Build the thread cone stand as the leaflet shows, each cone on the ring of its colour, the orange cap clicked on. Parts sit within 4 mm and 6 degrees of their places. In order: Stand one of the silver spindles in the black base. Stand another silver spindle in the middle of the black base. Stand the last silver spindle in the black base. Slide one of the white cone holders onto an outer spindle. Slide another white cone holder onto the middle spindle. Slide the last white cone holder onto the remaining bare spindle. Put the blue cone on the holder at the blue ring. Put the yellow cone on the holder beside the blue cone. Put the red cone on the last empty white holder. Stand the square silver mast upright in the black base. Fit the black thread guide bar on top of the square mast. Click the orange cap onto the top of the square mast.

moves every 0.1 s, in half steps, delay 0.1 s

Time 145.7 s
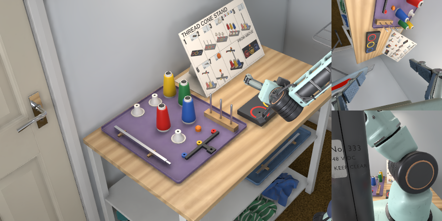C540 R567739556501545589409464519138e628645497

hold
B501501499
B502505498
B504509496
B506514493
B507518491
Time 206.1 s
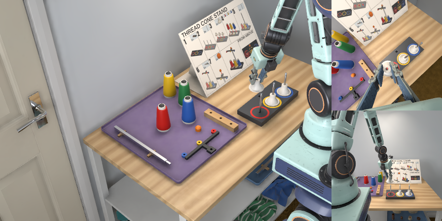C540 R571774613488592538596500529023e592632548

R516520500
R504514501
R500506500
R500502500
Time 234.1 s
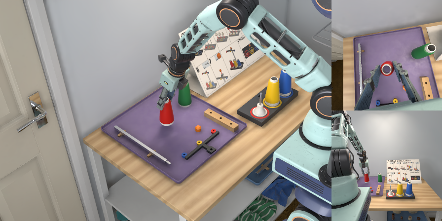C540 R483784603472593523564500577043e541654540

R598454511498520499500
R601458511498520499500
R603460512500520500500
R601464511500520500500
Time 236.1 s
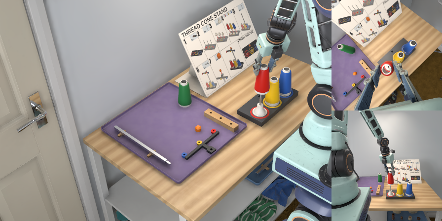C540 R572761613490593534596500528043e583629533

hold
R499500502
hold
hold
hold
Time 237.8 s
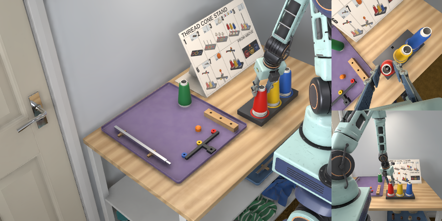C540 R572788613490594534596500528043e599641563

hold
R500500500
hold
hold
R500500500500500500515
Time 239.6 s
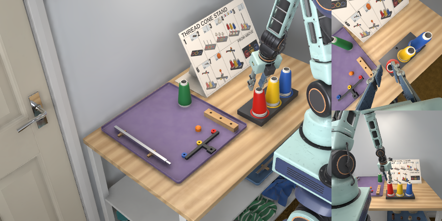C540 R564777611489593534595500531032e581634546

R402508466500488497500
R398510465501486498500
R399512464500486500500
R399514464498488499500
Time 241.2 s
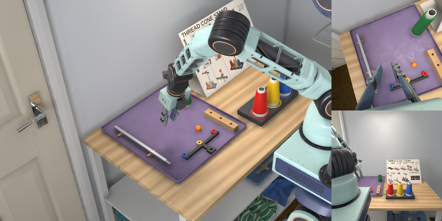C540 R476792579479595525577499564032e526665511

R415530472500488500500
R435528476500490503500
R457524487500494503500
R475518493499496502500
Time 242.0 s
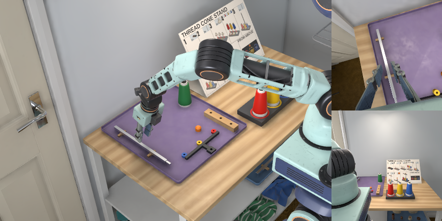C540 R457802572477595523571500571032e520678509

R500500500
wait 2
R498514499500498500500e496510499
R498528496e493518499
R498542496500498500500e491524505
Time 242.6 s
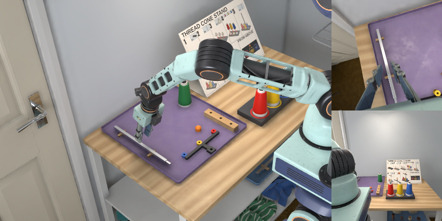C540 R457804572477595523570500572032e519680509

R498546499
R501542498
R500530500
R500518500
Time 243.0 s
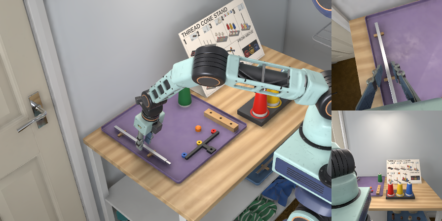C540 R457813572477595523569500572032e517685511

R500508500500500500468
R500502500
R500502500
hold
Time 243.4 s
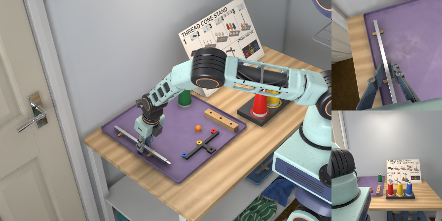C540 R457815572477595523570500572016e516686511

R500502500
hold
hold
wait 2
R502482501500498500500
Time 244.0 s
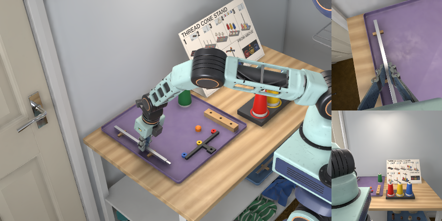C540 R457815572477595523570500572011e516686511

R508460503497496498500
R524444514492488491500
R547444524485478483500
R561448533483474479500
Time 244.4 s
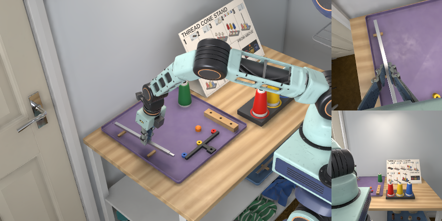C540 R462805574481597515562500578011e520677516

R566454536485474478500e517474544
R566458536486476476500
R566458536486474476500
R567460538489474476500
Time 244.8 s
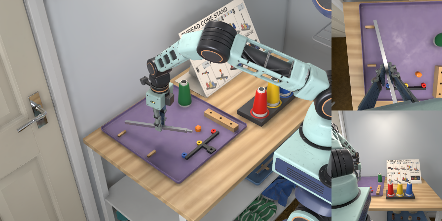C540 R477795582497600502545500589011e523673526

R567462535490476477500
R567462535491474475500
R569462539491474475500e501506524
R569464539493476474500
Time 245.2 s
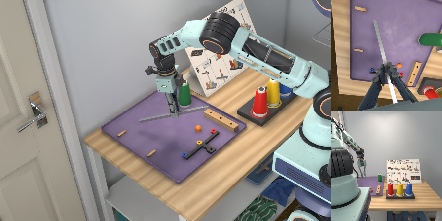C540 R492786590515599496527500596011e525672532

R568466536494474472500
R567466538495474473500
R567466538497476475500
R570466540498474473500
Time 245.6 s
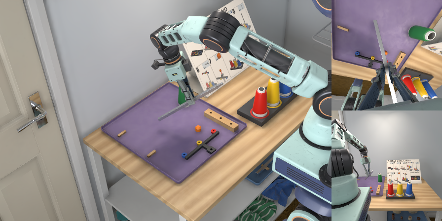C540 R507779599535594497507500600011e526673536

R569468539501474473500
R569468539501474473500
R569468539503474474500e494504488
R570468540504474472500
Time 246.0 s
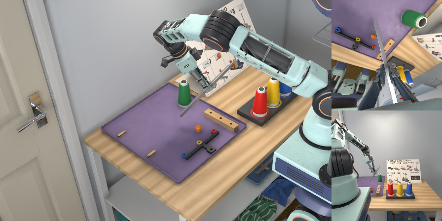C540 R522772608552585507487500599011e526673535

R571470539505474474500
R570470540507474475500
R570472540507474475500
R570472540508474473500
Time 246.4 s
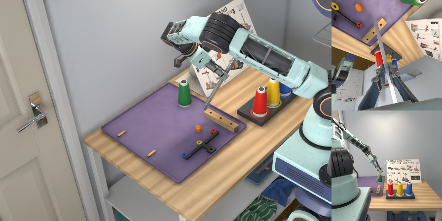C540 R538766617565573522468500595011e525672532

R570476540510474475500e489506469
R570478540511474476500
R572480541513474477500
R571484543515474478500
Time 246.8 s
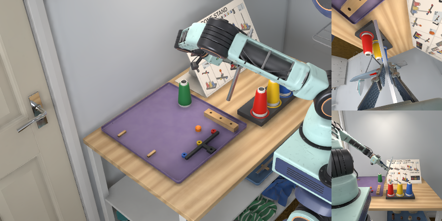C540 R554761626571557541450500587011e523673526

R573488543516474477500
R570498540516474477500
R564510538516474480500e466578468
R549524528515478484500e465594467
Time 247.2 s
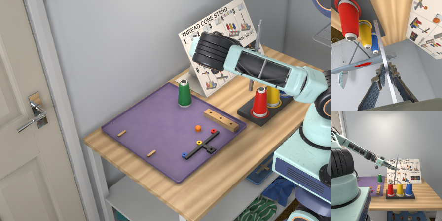C540 R570760636569539561434501575011e517684520

R526532515511484489500
R512532507508490493500
R503526502
R500516500
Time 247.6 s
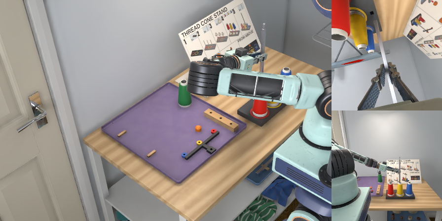C540 R573766638566532568428500569011e513699516

R500508500
hold
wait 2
R501502498
R504506498499500502500
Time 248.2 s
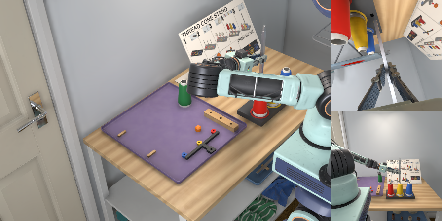C540 R573768638566532568428500569011e513699516

R504506498
R502506497
R501508498
R500510500
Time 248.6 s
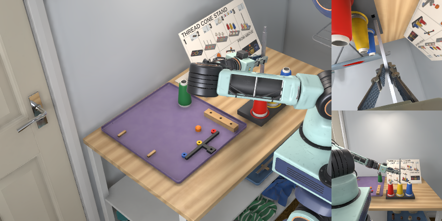C540 R574769637566533568428500569011e513700517

R500512500
R500512500
R500510500
R500510500
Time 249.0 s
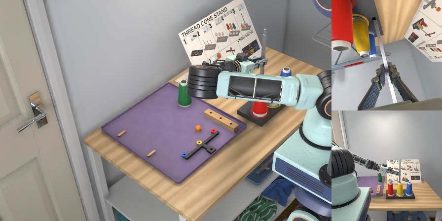C540 R574772637566533568428500569011e513702517

R500510500
R500510500
R498514499
R500500500
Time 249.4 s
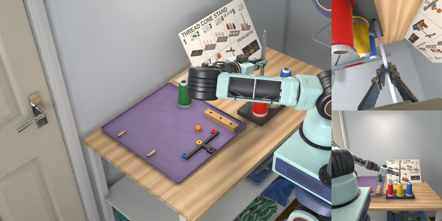C540 R574773637566532568428500570011e513704517

hold
hold
hold
hold
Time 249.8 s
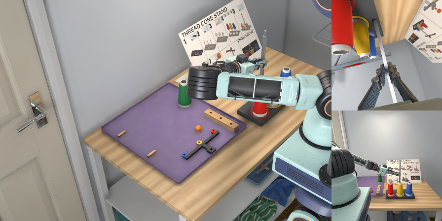C540 R574773637566533568428500569011e513703517

hold
R500494500
R500490500
R500488500
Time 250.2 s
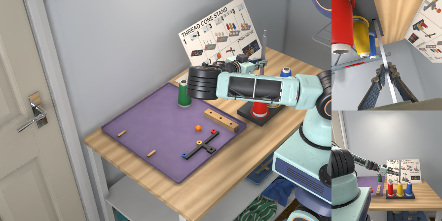C540 R574772637566533568428500569011e513702517

R500492500
hold
R500498500
hold
R500498500
hold
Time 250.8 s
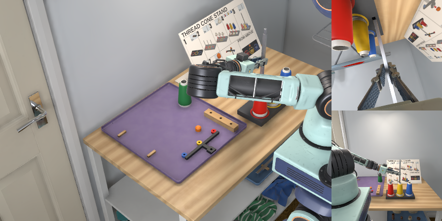C540 R574771637566533568428500569011e513701517

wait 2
R498502499
R498504499498498499500
R498506499
R500506500
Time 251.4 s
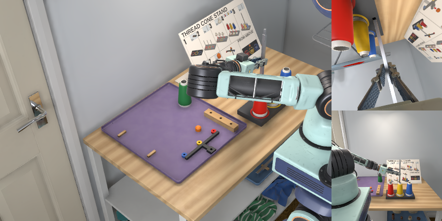C540 R574772637565533568427501569011e513701517

R499508502
R500510500
R500512500
R501512498
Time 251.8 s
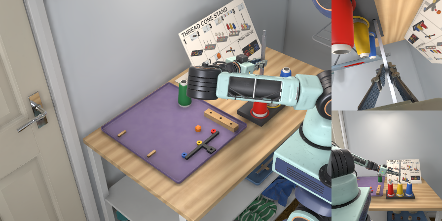C540 R574773637565533568428500569011e513703517

R500500500
hold
hold
hold
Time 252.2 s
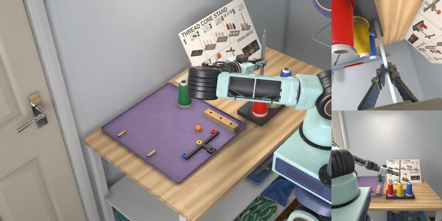C540 R574773637565533568427501569011e513702517

hold
hold
R500494500
R500490500
R500490500
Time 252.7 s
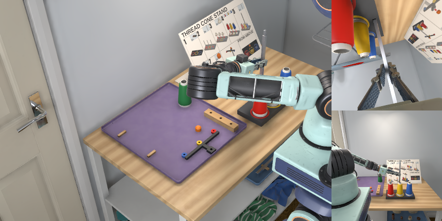C540 R574772637565533568427501569011e513701517

R500492500
R500494500
hold
hold
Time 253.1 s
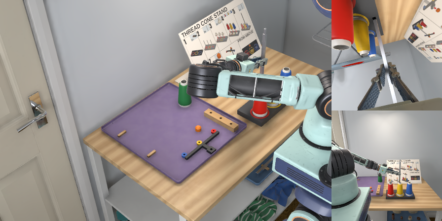C540 R574771637565533568427501569011e513700517

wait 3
R500504500500502500500
R501506498
R501508498
R501508498
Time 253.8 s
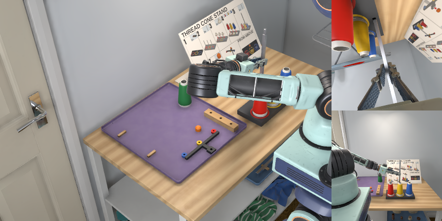C540 R574772637566533568428501569011e513701517

R500510500
R500510500
R500510500
R500512500
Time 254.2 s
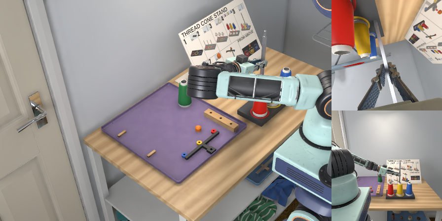C540 R574774637566533568428501569011e513703518

R500512500
R500510500
R500510500
R500510500
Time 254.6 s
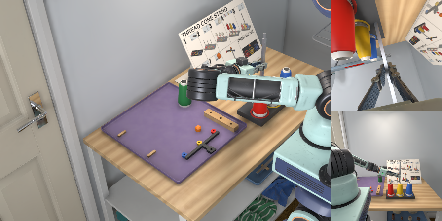C540 R574777637566533568428501569011e513705518

R500510500
R500510500
hold
R500500500
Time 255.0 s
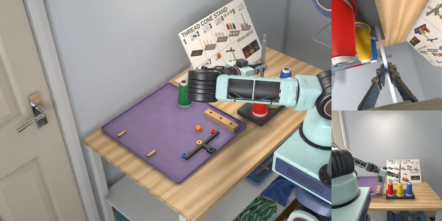C540 R574778637566533568428501570011e513706518

hold
hold
hold
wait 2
R500500500500500500522
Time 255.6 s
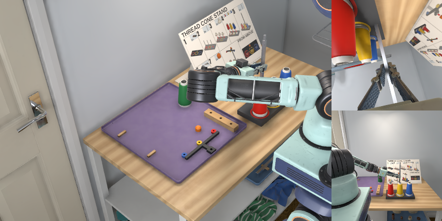C540 R574778637566533568428501569011e513706518

hold
hold
hold
hold
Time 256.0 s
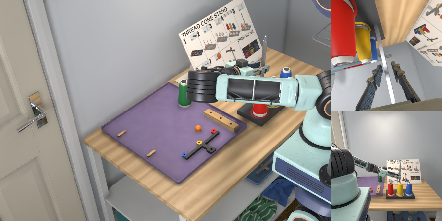C540 R574778637566533568428501569034e513706518

hold
hold
hold
hold
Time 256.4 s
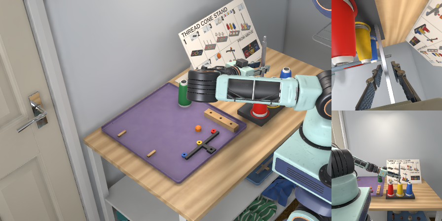C540 R574778637566533568428501569034e513706518

hold
hold
hold
hold
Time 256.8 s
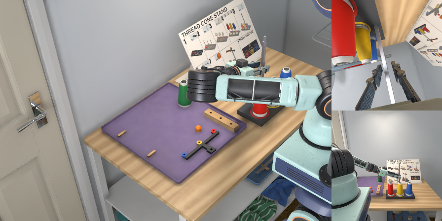C540 R574778637566533568428501569034e513706518

hold
hold
hold
hold
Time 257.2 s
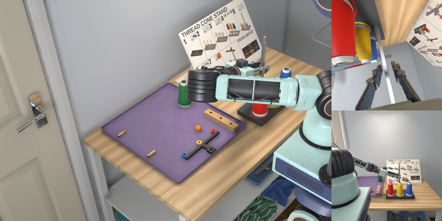C540 R574778637566533568428501569034e513706518

hold
hold
hold
hold
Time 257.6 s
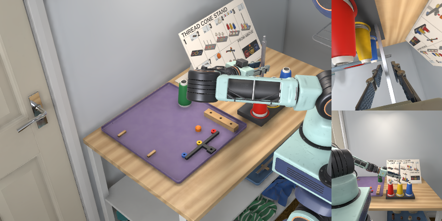C540 R574778637566533568428501569034e513706518

hold
hold
hold
hold
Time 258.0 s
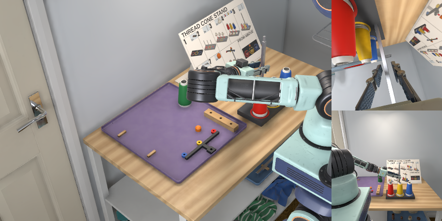C540 R574778637566533568428501569034e513706518

hold
hold
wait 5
R484492485
R469484468
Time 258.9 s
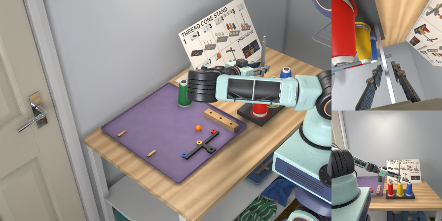C540 R574778637566533568428501570034e513705517

R458482457493494499500
R453486453486488499512
R458496454480484500500
R465504457474480500500
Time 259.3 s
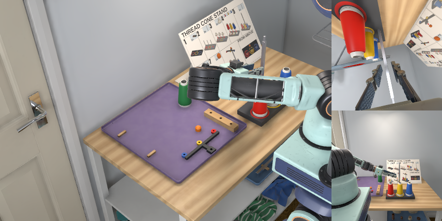C540 R564774627561538569424506564037e514694508

R467508461472478501500
R467510461472478501500
R465512460472478501500
R467514458470478499500
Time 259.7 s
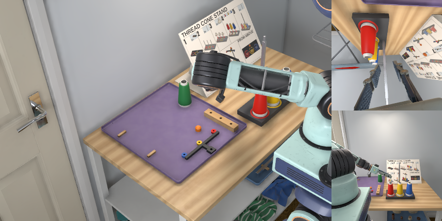C540 R557776618549553569414518548046e520678505

R470516461473478499500
R470516461472478501500
R468516460472478501500
R470516461472478501500
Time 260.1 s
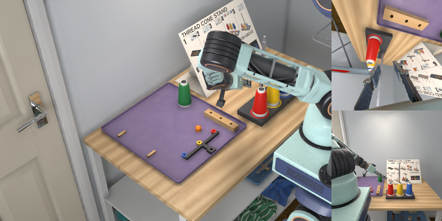C540 R550779609538567564407526527046e527664507

R468516460470478499500
R470516461470478499500
R470518461472478501500
R468518460472478501500
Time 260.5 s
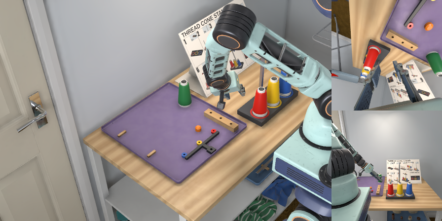C540 R543783600528579554405531505046e536653516

R468518460472478501500
R470518461472478501500
R468518460472476501500
R470518461472478501500
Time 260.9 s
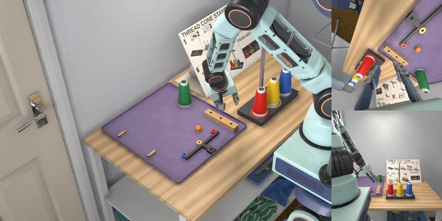C540 R536787591520589540406529482046e545647528

R473520461472478501500
R470520461470478502500e528498558
R470522461470478499500
R473524461470478499500
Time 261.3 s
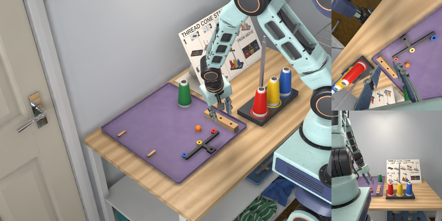C540 R529791582515596524411523460046e550646540

R473524461472478501500
R471524462470478502500
R471528462469478501500
R476528466472478501500
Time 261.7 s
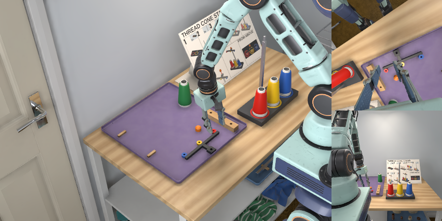C540 R523796573513599504420513441046e553651553

R481526472476480501500
R488524480482486501500
R493518489487492500500
R497512495492494501500
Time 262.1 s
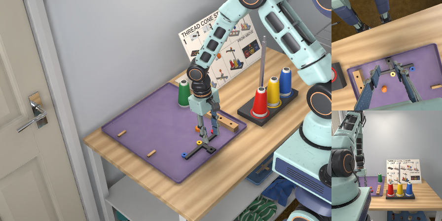C540 R519802568513599489429502430046e554658562

R500508497
hold
R500502500500500500500
hold
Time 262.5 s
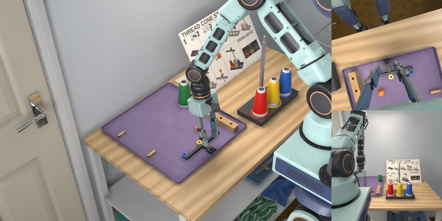C540 R519803567513598487430500429046e554659564

R500500500
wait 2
R502508497505500504500
R505516494508500509500
R505528491508498509500
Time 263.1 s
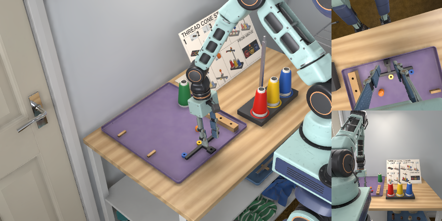C540 R519805567511599489430500429046e553658563

R503540492508500509500
R501542496
R501532498502500501500
R499518502
